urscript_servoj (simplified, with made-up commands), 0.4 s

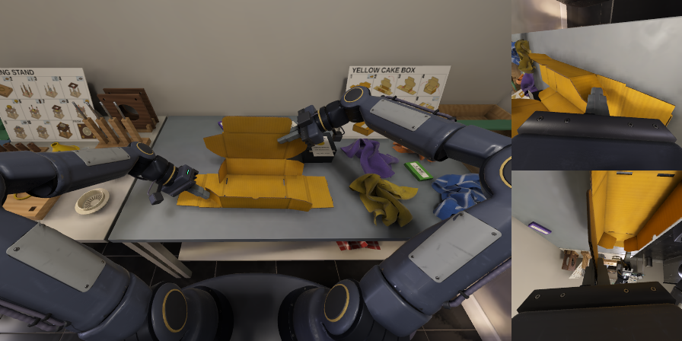R joints 29 29 44 87 12 58 -93, 515 -84 192, 13 78 -61, -98 1 -20, 2. L joints 17 16 7 113 21 57 -23, 389 165 61, 0 -64 -77, 0 77 -64, 0. Torso joints 382. Base. Head 0 50. Camera 49 0 592, 64 0 -77, 0 -100 0
right: servoj([0.5093, 0.4994, 0.7754, 1.5242, 0.2142, 1.0173, -1.6166])
right: rq_move(249)
left: servoj([0.2968, 0.2732, 0.1162, 1.9748, 0.3695, 0.9939, -0.4037])
left: rq_move(255)
set_torso([0.382])
set_base([0.000, 0.000, 0.0000])
set_head([-0.0015, 0.8730])

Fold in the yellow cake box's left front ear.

right: servoj([0.5074, 0.5056, 0.7761, 1.5187, 0.2104, 1.0286, -1.6225])
right: rq_move(255)
left: servoj([0.0567, 0.3322, 0.1337, 1.9025, 0.1996, 0.8998, -0.0558])
set_base([0.000, 0.000, 0.0004])
